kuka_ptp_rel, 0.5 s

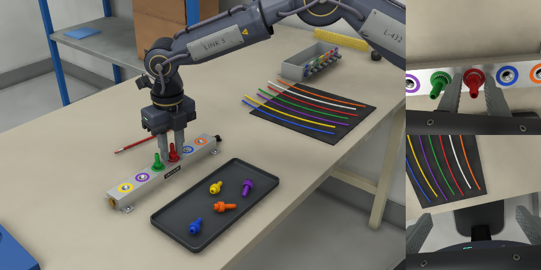R joints -44 34 -10 76 -11 82 37, 445 15 1091, 0 0 -100, 0 -100 0, 110. L joints 23 55 -33 48 12 67 135, 530 568 850, 0 0 -100, -3 -100 0, 29. Torso joints 500. Camera -135 994 1383, 67 -52 -53, -63 -78 -3

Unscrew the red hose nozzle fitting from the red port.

L: PTP_REL {A1 3.60, A2 -1.62, A3 10.00, A4 0.26, A5 -9.33, A6 -0.62, A7 -52.19}
L: GRIP(27.7)
